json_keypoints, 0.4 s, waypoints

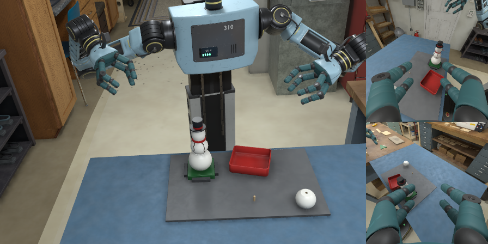R 391 -349 363, 65 48 -59, 60 -80 1, 48, tips 19 -30 131, 19 34 131, -19 34 131, -19 -34 132. L 475 151 300, 10 -90 -43, -99 -14 7, 57, tips 19 37 131, 19 -36 131, -19 -36 131, -19 36 131. Camera 1404 -281 863, -83 8 -55, 15 99 -8
{"right": {"points": [312.8, -407.1, 433.7, 370.1, -322.3, 362.3, 411.1, -376.5, 363.2], "thumb": [18.6, -30.1, 131.3], "index": [18.6, 34.1, 131.5], "middle": [-18.6, 34.1, 131.5], "ring": [-18.6, -34.1, 131.5]}, "left": {"points": [463.5, 258.4, 351.6, 437.5, 145.4, 302.5, 513.3, 156.2, 297.4], "thumb": [18.6, 36.7, 130.7], "index": [18.6, -36.2, 131.1], "middle": [-18.6, -36.2, 131.1], "ring": [-18.6, 36.1, 131.1]}}

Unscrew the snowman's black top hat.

{"right": {"points": [335.7, -331.0, 434.1, 389.9, -269.7, 342.7, 412.2, -316.3, 339.2], "thumb": [18.6, -22.7, 131.3], "index": [18.6, 25.6, 130.6], "middle": [-18.6, 25.6, 130.6], "ring": [-18.6, -25.6, 130.6]}, "left": {"points": [454.0, 162.8, 305.5, 415.2, 60.8, 243.4, 489.2, 60.4, 241.8], "thumb": [18.6, 36.0, 131.1], "index": [18.6, -35.2, 131.2], "middle": [-18.6, -35.2, 131.2], "ring": [-18.6, 35.2, 131.2]}}
